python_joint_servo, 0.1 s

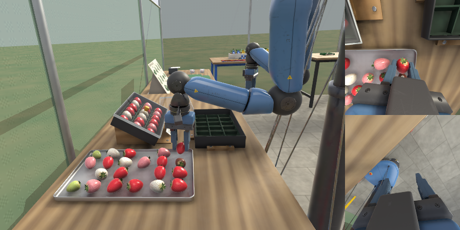R joints 36 -9 123 0 -114 -37, 308 -383 91, 0 0 -100, 1 -100 0, 71. L joints 23 -11 117 0 -106 -95, 341 327 47, 1 0 -100, -95 -31 -1, 33. Torso joints 767. Base. Camera -52 935 421, 54 -77 -34, -83 -55 -5
right.servo_j([0.630, -0.160, 2.155, -0.004, -1.998, -0.637])
right.gripper.move(0.071)
left.servo_j([0.406, -0.194, 2.045, 0.004, -1.842, -1.658])
left.gripper.move(0.033)
torso.move(0.767)
base.move(0.000, 0.000, 0.000)

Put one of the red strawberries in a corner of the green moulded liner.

left.servo_j([0.359, -0.178, 2.125, 0.003, -1.943, -1.548])
left.gripper.move(0.031)
